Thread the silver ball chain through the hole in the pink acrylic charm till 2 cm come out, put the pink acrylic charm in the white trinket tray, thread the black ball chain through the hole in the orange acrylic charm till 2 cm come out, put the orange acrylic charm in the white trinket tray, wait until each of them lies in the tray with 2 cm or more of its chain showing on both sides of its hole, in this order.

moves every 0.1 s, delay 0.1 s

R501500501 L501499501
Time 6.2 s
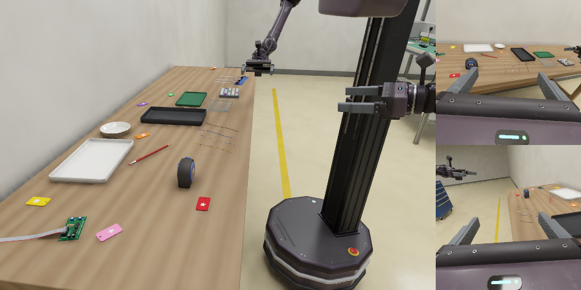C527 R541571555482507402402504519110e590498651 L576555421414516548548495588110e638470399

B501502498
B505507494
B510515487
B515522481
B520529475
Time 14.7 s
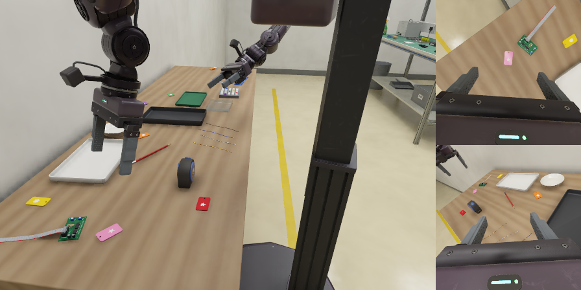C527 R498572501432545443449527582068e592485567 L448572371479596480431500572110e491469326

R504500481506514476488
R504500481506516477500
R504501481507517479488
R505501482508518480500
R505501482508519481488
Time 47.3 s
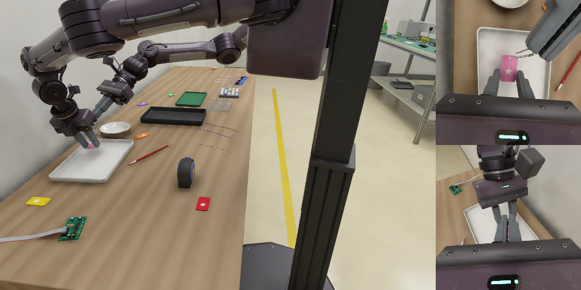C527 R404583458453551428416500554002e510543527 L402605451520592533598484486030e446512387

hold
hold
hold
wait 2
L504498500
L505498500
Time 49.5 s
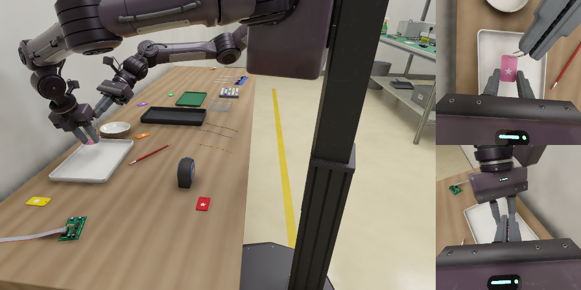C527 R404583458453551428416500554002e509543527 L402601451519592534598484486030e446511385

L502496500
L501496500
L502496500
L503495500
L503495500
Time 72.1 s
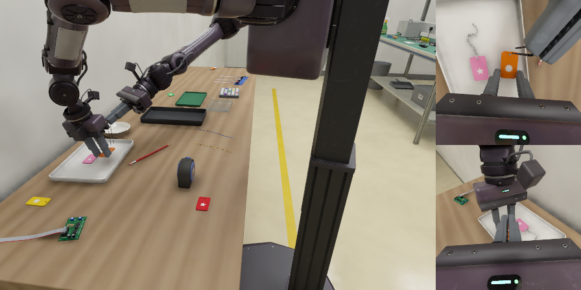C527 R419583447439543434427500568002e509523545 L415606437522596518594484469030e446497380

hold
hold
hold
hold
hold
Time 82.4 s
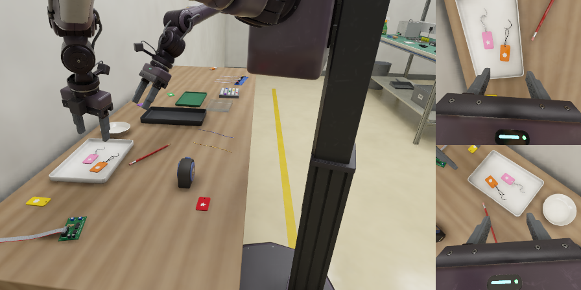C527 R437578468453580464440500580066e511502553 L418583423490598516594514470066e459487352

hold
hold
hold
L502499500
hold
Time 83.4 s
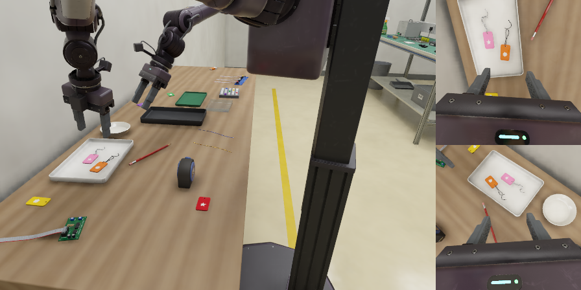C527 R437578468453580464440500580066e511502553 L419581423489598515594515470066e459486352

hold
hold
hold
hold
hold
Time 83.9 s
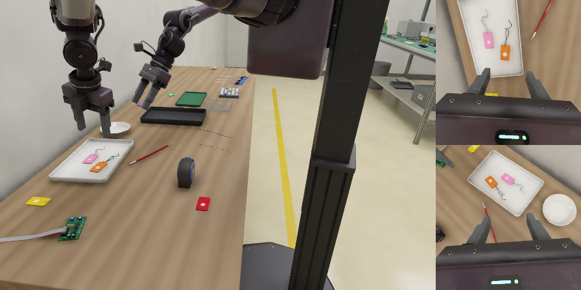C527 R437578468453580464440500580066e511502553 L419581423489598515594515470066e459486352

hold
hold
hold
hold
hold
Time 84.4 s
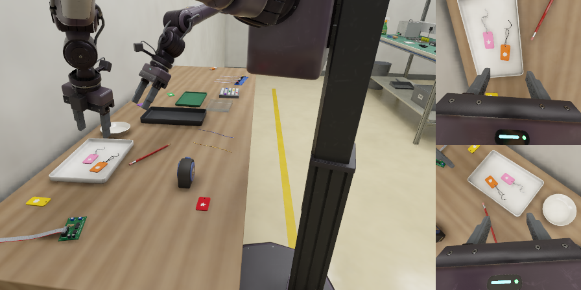C527 R437578468453580464440500580066e511502553 L419581423489598515594515470066e459486352

hold
hold
hold
hold
hold
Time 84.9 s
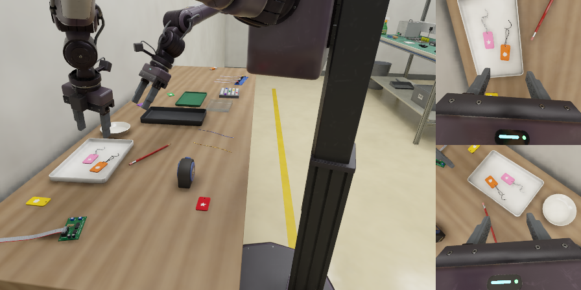C527 R437578468453580464440500580066e511502553 L419581423489598515594515470066e459486352

done
